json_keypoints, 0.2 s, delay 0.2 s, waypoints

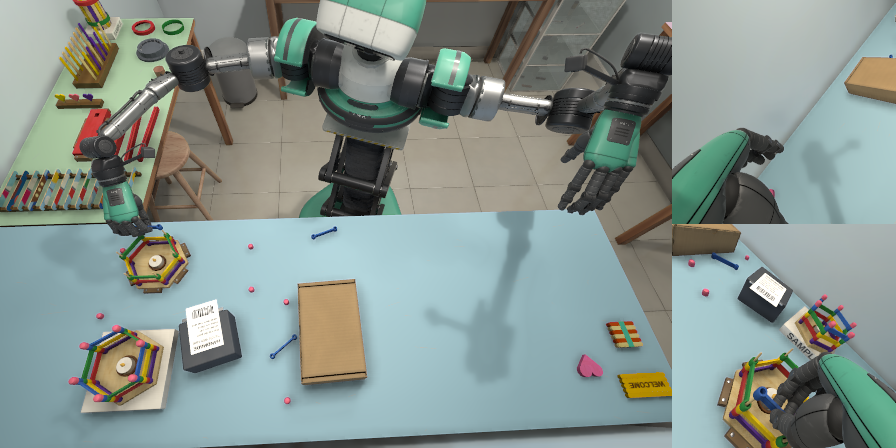R 602 -450 117, 1 4 -100, 84 54 2, 0, tips 18 43 123, 22 58 124, 4 54 123, -12 52 119, -28 66 109. L 359 458 400, 1 0 -100, -100 0 -1, 96, tips 15 12 123, 21 -106 124, 4 -106 125, -13 -107 122, -28 -104 102. Base. Camera 858 152 912, -46 -14 -88, -31 95 1
{"right": {"points": [601.6, -454.8, 236.9, 593.8, -455.8, 116.8, 610.7, -445.1, 117.2], "thumb": [17.8, 43.3, 122.9], "index": [22.1, 57.5, 123.7], "middle": [4.4, 54.1, 123.3], "ring": [-12.1, 51.6, 119.3], "little": [-27.6, 65.6, 108.8]}, "left": {"points": [358.2, 458.2, 519.8, 301.5, 458.0, 399.2, 417.5, 457.9, 400.4], "thumb": [15.1, 12.0, 123.1], "index": [21.1, -105.7, 124.2], "middle": [4.0, -106.2, 125.3], "ring": [-12.5, -106.9, 121.6], "little": [-28.1, -104.4, 102.2]}, "base": [0.0, 0.0, 0.000]}

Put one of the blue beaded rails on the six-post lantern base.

{"right": {"points": [603.0, -457.8, 230.5, 594.7, -456.9, 110.4, 611.4, -446.0, 110.9], "thumb": [18.0, 64.2, 112.4], "index": [21.0, 46.9, 119.4], "middle": [4.8, 46.1, 119.0], "ring": [-12.0, 50.6, 118.8], "little": [-27.6, 65.7, 108.8]}, "left": {"points": [359.2, 457.9, 519.8, 301.1, 457.8, 399.9, 417.1, 458.0, 399.8]}, "base": [0.2, -0.2, -0.001]}
